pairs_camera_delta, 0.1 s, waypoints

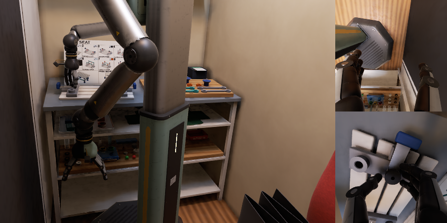R -534 -158 1571, -6 93 36, -59 -32 74, 46, tips 0 -30 144, 23 27 146, 0 33 147, -23 27 146. L -319 247 1076, -7 94 33, -95 3 -30, 126, tips 0 76 145, 23 -74 147, 0 -74 147, -23 -74 147. Base. Camera 1301, 6 -93 -35

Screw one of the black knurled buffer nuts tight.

R: position x=+0 y=+0 z=+0 rotation rx=+0.2 ry=-3.5 rz=-1.3 grip=+1 thumb thumb_x=+0 thumb_y=-2 thumb_z=+0 index index_x=+0 index_y=+2 index_z=+0 middle middle_x=+0 middle_y=-2 middle_z=+0 ring ring_x=+0 ring_y=+2 ring_z=+0 | L: position x=+1 y=+0 z=+0 rotation rx=+0.1 ry=+0.3 rz=+0.2 | base forward=+0 left=+0 turn_left=+0.0
